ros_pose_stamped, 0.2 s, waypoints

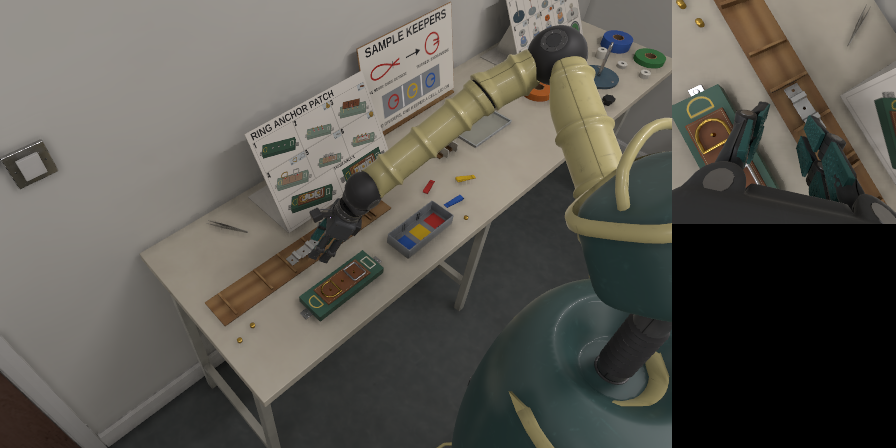R 711 -84 881, 32 29 -90, 68 -73 1, 48. Camera 69 470 1943, 48 -45 -75, -69 -73 0
pose: {position: {x: 0.7107, y: -0.0839, z: 0.8812}, orientation: {x: -0.907, y: -0.357, z: -0.209, w: 0.079}}
gripper: {position: 0.0479}

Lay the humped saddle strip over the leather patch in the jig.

pose: {position: {x: 0.7234, y: -0.0784, z: 0.8809}, orientation: {x: -0.877, y: -0.423, z: -0.206, w: 0.096}}
